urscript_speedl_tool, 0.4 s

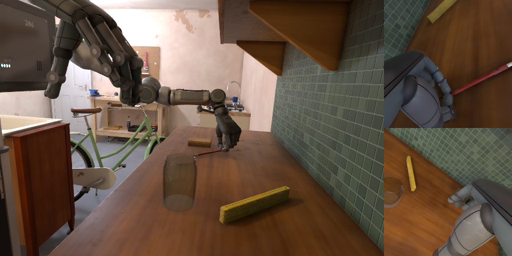R -155 26 358, 0 100 0, 99 0 -13, 114, tips 18 -13 147, 25 124 148, 5 125 149, -15 125 145, -33 123 122. L 152 299 942, 0 100 0, -39 0 92, 0, tips 20 -45 128, 22 -64 130, 8 -52 80, -12 -48 72, -25 -47 64. Camera 310, 1 21 98, 100 -5 0

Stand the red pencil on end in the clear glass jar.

speedl(in_tool([0.000, 0.000, 0.000, 0.00, 0.00, 0.00]), a=5) # right
rq_move(0) # right
set_thumb([0.000, 0.000, 0.000]) # right
set_index([0.000, 0.000, 0.000]) # right
set_middle([0.000, 0.000, 0.000]) # right
set_ring([0.000, 0.000, 0.000]) # right
set_little([0.000, 0.000, 0.000]) # right
speedl(in_tool([0.001, 0.000, -0.057, 0.00, 0.00, 0.00]), a=5) # left
rq_move(255) # left
set_thumb([0.000, 0.000, 0.000]) # left
set_index([0.000, 0.000, 0.000]) # left
set_middle([0.000, -0.003, -0.004]) # left
set_ring([-0.002, -0.002, -0.005]) # left
set_little([-0.001, -0.003, -0.002]) # left
